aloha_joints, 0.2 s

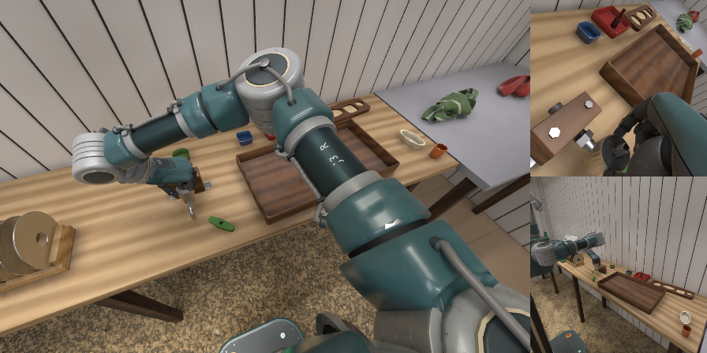R joints 96 0 -109 84 82 -106 156, 512 55 106, 1 0 -100, 28 -96 0, 23, tips 10 21 124, 16 72 125, 7 45 63, -10 43 56, -22 42 51. Torso joints 688. Base. Head -21 52. Camera 125 -28 582, 57 -22 -79, -36 -93 0
[1.676, 0.006, -1.897, 1.472, 1.439, -1.847, 2.727, 0.24, 0.010, 0.021, 0.124, 0.016, 0.072, 0.125, 0.007, 0.045, 0.063, -0.010, 0.043, 0.056, -0.022, 0.042, 0.051, 0.688, 0.000, 0.000, 0.000, -0.367, 0.909]

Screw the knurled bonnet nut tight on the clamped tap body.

[1.679, 0.034, -1.890, 1.538, 1.375, -1.824, 2.651, 0.08, 0.021, 0.044, 0.119, 0.018, 0.048, 0.118, 0.007, 0.044, 0.063, -0.011, 0.043, 0.056, -0.021, 0.041, 0.052, 0.688, 0.000, 0.000, 0.000, -0.366, 0.909]
